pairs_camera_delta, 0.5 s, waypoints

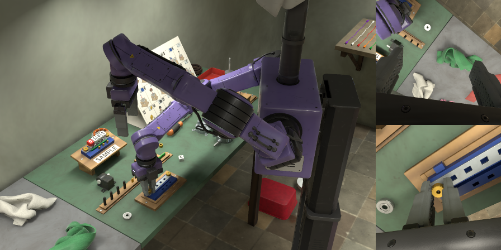R -136 226 1560, 1 83 55, 84 -31 45, 16. L -166 -10 1241, 1 83 55, -15 55 -82, 94. Base. Camera 1916, -1 -83 -55

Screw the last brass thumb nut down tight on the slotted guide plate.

R: position x=+0 y=+0 z=-1 rotation rx=+0.8 ry=+64.0 rz=+42.6 grip=-16 | L: position x=+0 y=+0 z=+0 | base forward=+0 left=+0 turn_left=+0.0
